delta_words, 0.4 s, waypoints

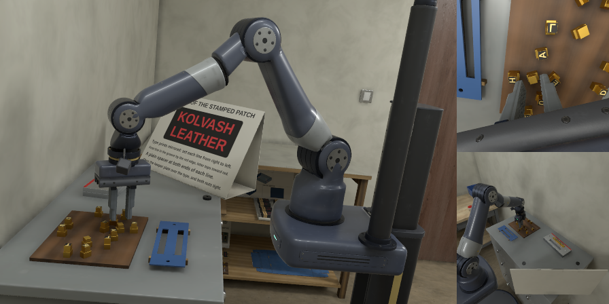R -202 376 858, -1 100 0, -86 -1 -51, 24. Base. Camera 1379, 3 23 97, 99 -11 0

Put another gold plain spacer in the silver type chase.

R left 1 away 1 B500500500
